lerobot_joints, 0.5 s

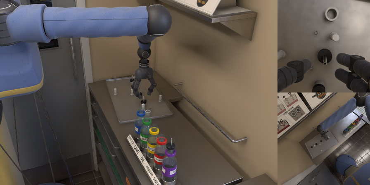R joints 92 18 -116 98 -65 -2 -10, 719 -11 91, 0 0 -100, -100 1 0, 42, tips 0 -33 176, 15 32 178, -15 32 178. Torso joints 902. Base. Camera 196 -1327 919, 30 81 -50, 94 -35 0
{"j1.pos": 91.8, "j2.pos": 18.2, "j3.pos": -116.2, "j4.pos": 98.4, "j5.pos": -64.7, "j6.pos": -2.3, "j7.pos": -10.2, "grip.pos": 28, "thumb_x.pos": 0.0, "thumb_y.pos": -32.8, "thumb_z.pos": 176.4, "index_x.pos": 15.2, "index_y.pos": 31.8, "index_z.pos": 178.2, "middle_x.pos": -15.2, "middle_y.pos": 31.7, "middle_z.pos": 178.0, "t1.pos": 901.8, "forward.pos": 0.0, "left.pos": 0.0, "turn_left.pos": 0.0}

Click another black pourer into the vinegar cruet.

{"j1.pos": 89.1, "j2.pos": 17.3, "j3.pos": -118.1, "j4.pos": 95.9, "j5.pos": -62.1, "j6.pos": -4.1, "j7.pos": -11.7, "grip.pos": 22, "thumb_x.pos": 0.0, "thumb_y.pos": -28.8, "thumb_z.pos": 176.4, "index_x.pos": 15.2, "index_y.pos": 26.8, "index_z.pos": 178.1, "middle_x.pos": -15.2, "middle_y.pos": 26.7, "middle_z.pos": 178.0, "t1.pos": 900.4, "forward.pos": 0.0, "left.pos": 0.0, "turn_left.pos": 0.0}
